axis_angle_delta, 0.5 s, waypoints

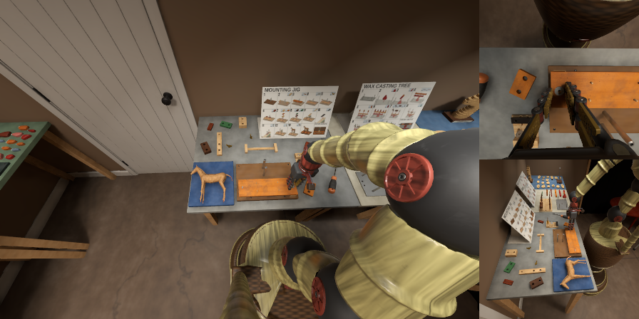R 347 -76 67, 0 0 -100, -9 100 0, 29. Base. Head 0 58. Camera 42 190 802, 52 0 -85, 0 -100 0

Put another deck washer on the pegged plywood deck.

position: 0.2 -0.1 1.3; rotation: 0.91 0.43 -0.01 0.3; gripper: 2.9
base: 0.0 0.0 0.0
